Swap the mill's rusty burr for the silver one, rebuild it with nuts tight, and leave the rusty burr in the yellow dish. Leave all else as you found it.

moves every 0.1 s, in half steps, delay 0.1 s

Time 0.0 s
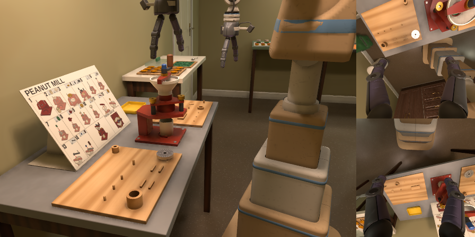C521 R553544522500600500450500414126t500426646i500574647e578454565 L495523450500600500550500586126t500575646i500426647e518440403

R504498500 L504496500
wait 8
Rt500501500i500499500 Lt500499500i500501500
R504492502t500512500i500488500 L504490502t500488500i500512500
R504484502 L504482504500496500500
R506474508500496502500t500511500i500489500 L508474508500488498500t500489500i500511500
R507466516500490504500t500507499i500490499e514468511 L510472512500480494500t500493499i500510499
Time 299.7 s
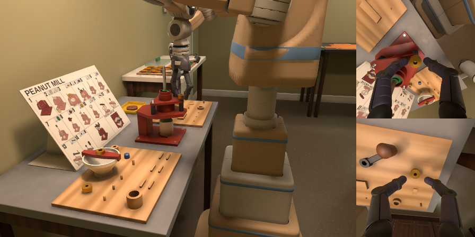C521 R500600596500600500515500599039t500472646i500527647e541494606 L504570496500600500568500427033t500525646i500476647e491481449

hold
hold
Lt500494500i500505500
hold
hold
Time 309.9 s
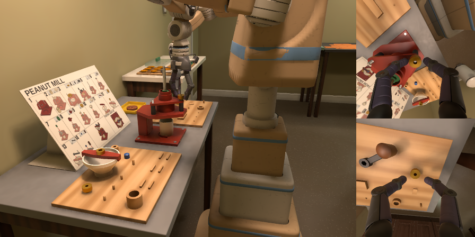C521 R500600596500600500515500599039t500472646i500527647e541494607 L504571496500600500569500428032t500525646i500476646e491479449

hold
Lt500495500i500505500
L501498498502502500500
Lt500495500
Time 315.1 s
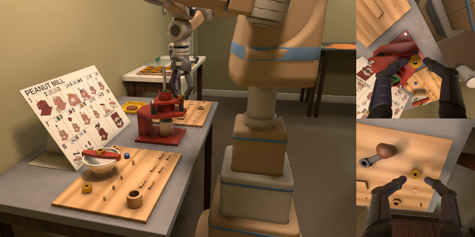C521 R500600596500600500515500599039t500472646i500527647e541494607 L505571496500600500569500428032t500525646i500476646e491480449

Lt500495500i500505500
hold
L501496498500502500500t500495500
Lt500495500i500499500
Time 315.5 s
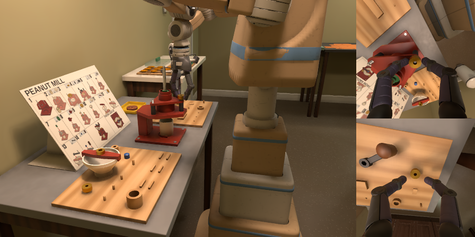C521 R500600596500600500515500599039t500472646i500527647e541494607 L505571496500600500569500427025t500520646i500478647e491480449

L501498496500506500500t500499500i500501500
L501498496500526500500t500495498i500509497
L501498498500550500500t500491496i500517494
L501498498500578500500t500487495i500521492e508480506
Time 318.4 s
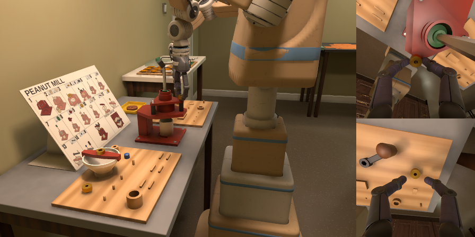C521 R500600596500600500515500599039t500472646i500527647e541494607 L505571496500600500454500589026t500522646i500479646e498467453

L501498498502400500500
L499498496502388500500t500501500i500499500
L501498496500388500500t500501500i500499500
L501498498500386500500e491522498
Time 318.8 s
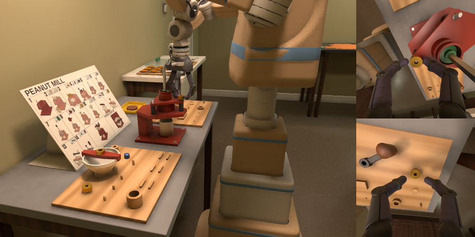C521 R500600596500600500515500599039t500472646i500527647e541494607 L505571496500600501403500526030t500523646i500477646e494472450

L501498498500386500500t500502500
L501498498500390498500i500499500
L501498498500388498500
L501498498500388500500
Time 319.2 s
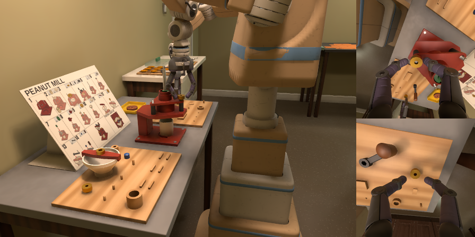C521 R500600596500600500515500599039t500472646i500527647e541494606 L504571496500600500411500454032t500525646i500476646e492477449

L503498497500386500500e496514499
L503498497500388500500e500500502
L501498498500386500500
L501498498500388500500e500500500
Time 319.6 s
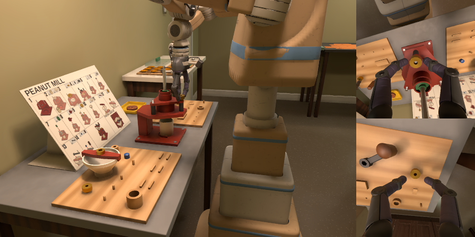C521 R500600596500600500515500599039t500472646i500527647e541494606 L505571496500600500474500403033t500525646i500476646e491479449

L501498498500388500500
L503496497500388500500e498512500
L503498497500396500500e498506499
L501498498500432500500
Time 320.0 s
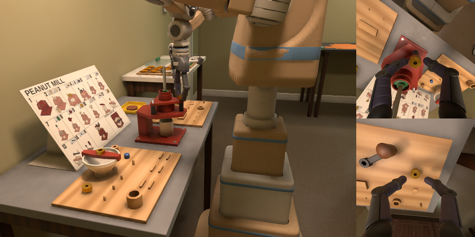C521 R500600596500600500515500599039t500472646i500527647e541494606 L505571496500600500553500415033t500525646i500476646e491480449

hold
hold
hold
Lt500495500i500504500
hold
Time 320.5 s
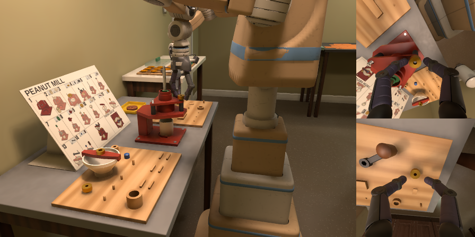C521 R500600596500600500515500599039t500472646i500527647e541494607 L505571496500600500569500428033t500525646i500476646e491480449

L501496498500502500500i500504500
L501496498500508500500t500495500i500504500
L501498496502526500500t500495500i500505500
L501498496502548500500t500499500i500501500
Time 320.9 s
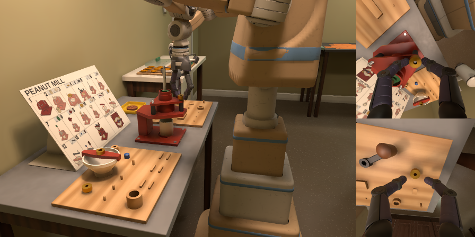C521 R500600596500600500515500599039t500472646i500527647e541494607 L505571496500600500565500424024t500520646i500479647e491480449

L501498498500578502500t500495498i500508497
L503498497500600502500t500490496i500516494e511476510
L503498497500608500500t500486494i500521491
L503496497500614500500
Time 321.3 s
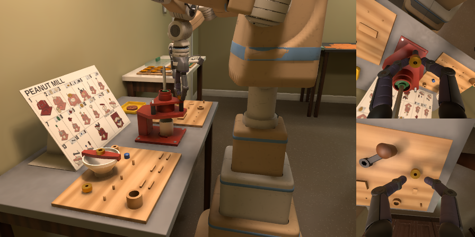C521 R500600596500600500515500599039t500472646i500527647e541494606 L504571496500600500510500401021t500518646i500480646e493476450

L503496497500614500500t500486495i500521492
L504496499500612500500e513478509
L504496499500612500500
L503496497500612500500t500486494
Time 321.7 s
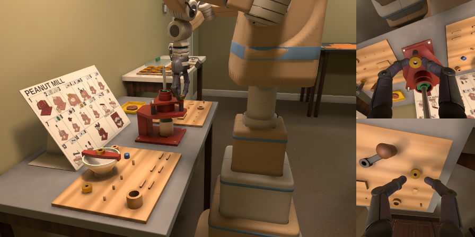C521 R500600596500600500515500599039t500472646i500527647e541494607 L504571496500600500433500426021t500519646i500481646e495471451

L503496497500612500500e515476509
L503498497500612500500
L503496497500610500500e508492506
L503496497500612500500
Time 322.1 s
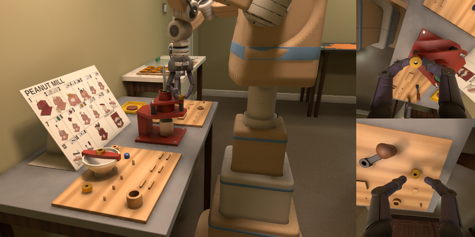C521 R500600596500600500515500599039t500472646i500527647e541494607 L504571496500600500400500499020t500519646i500482646e497467453

L503498497502614500500e500502500
L503496497502614500500e498504499
L503496497500612500500e496508499
L503498497500602500500
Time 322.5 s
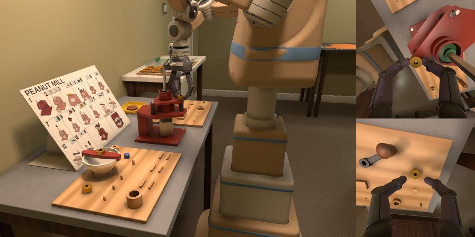C521 R500600596500600500515500599039t500472646i500527647e541494607 L504571496500600500433500574021t500519646i500482646e497467452

L503496497500566500500
hold
hold
hold
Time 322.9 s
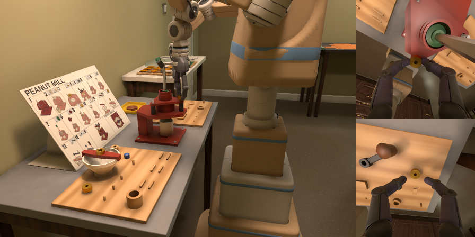C521 R500600596500600500515500599039t500472646i500527647e541494607 L504571496500600500467500594020t500519646i500482646e498466453

Lt500492498i500510497
L503496497500492500500t500499500i500501500
L503496497500472500500t500502500i500498500
L503498497500448500500t500504500i500496500
L501498498500422500500t500504499
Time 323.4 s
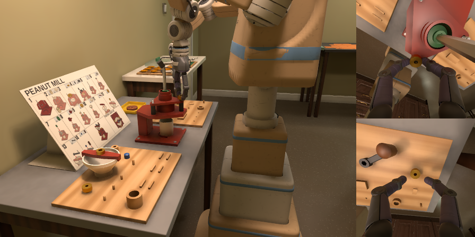C521 R500600596500600500515500599039t500472646i500527647e541494607 L505571496500600500454500589024t500521646i500481646e497467452

L500498498500400500500i500497500
L501498498500390500500i500498500e488520495
L501498498500386500500i500498500
L501498498500386500500
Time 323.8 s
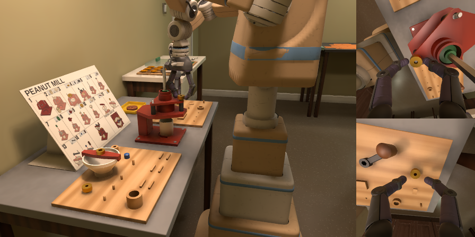C521 R500600596500600500515500599039t500472646i500527647e541494606 L505571496500600500406500535030t500524645i500477646e494472451

L499500496500388500500t500502501
L501498498500388500500
L501496498500386500500e493518496
L503498497500386500500
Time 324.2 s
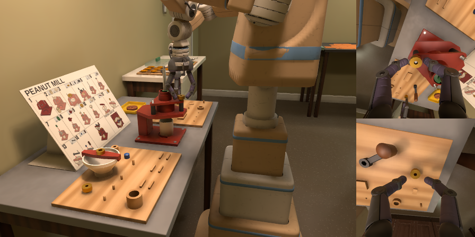C521 R500600596500600500515500599039t500472646i500527647e541494606 L504571496500600500411500454033t500525646i500476647e492477449

L503498497500390500500e496518499
L501498498500388500500e500504502
L501498498500388500500e500498500
L501498498500388500500e500498500
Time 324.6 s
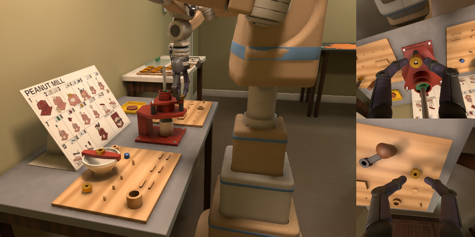C521 R500600596500600500515500599039t500472646i500527647e541494606 L504571496500600500474500403033t500525646i500476647e492479449

L501498498500388500500
L501498498500386500500e495514497
L503498497500396500500e500502502
L501496498500434500500
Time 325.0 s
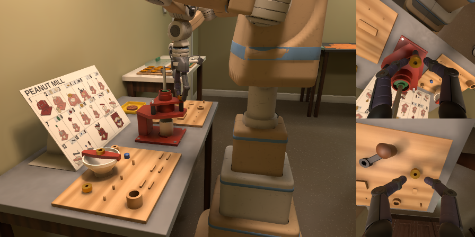C521 R500600596500600500515500599039t500472646i500527647e541494607 L504571496500600500554500416033t500525646i500476647e491480449

hold
L501498496500496500500
hold
hold
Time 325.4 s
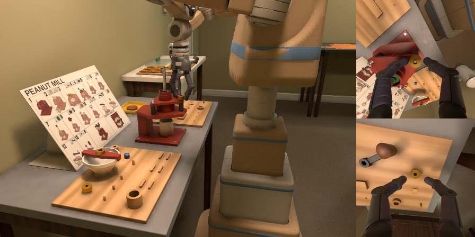C521 R500600596500600500515500599039t500472646i500527647e541494606 L504571496500600500569500428033t500525646i500476647e491480449

Lt500495500i500505500
L504498499502502500500
Lt500495500
L501498498500506500500t500495500i500500499
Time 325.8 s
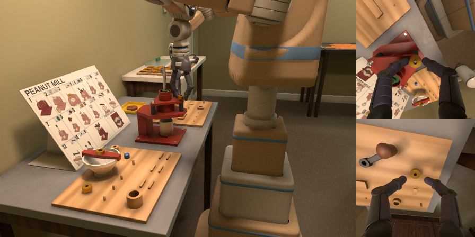C521 R500600596500600500515500599039t500472646i500527647e541494606 L505571496500600500569500427025t500521646i500479647e491480449

L501498496500526500500t500499500i500502500
L501496498500550502500t500489496i500518494e505484503
L501496498500578502500t500479490i500533485
L503498497500600500500t500471484i500541475
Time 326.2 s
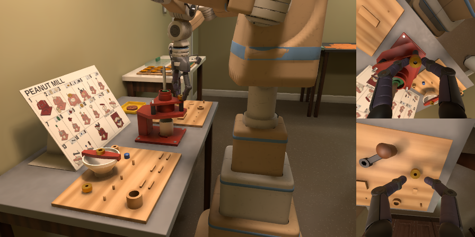C521 R500600596500600500515500599039t500472646i500527647e541494606 L504571496500600500530500405020t500518646i500482646e492477449

L503498497500610500500t500472485i500539476e510476506
L503496497500612500500t500472485i500540476
L503496497500612500500
L503496497500614500500
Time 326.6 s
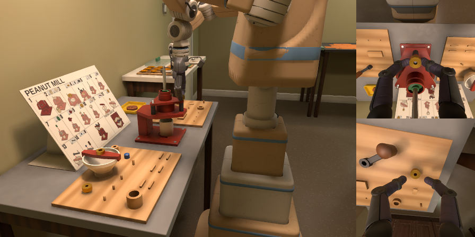C521 R500600596500600500515500599039t500472646i500527647e541494607 L504571496500600500460500408019t500518645i500482646e494473451

L503496497500616500500e515474509
L504496499500612500500
L504496499500614500500
L504496499500614500500e507490504
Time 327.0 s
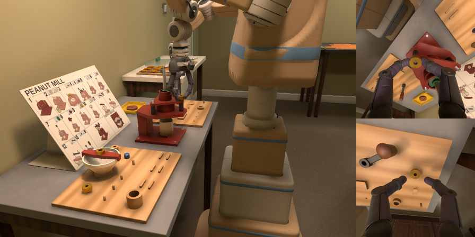C521 R500600596500600500515500599039t500472646i500527647e541494607 L504571496500600500405500469019t500518645i500482646e497468452

L504496499500614500500
L504496499500612500500e500500500
L505496497502614500500
L505496497502608500500e495504497
